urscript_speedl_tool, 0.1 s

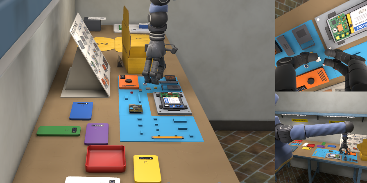R 89 581 1784, 0 100 -1, -42 -1 -91, 16, tips 0 -20 159, 15 19 161, -15 19 160. Base. Camera 622, 1 33 94, 100 -3 0

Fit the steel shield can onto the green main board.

speedl(in_tool([-0.052, -0.051, 0.056, -0.06, 0.01, -1.78]), a=5)
rq_move(229)
set_thumb([0.000, 0.000, 0.000])
set_index([0.000, 0.000, 0.000])
set_middle([0.000, 0.000, 0.000])
set_base([0.000, 0.000, 0.00])
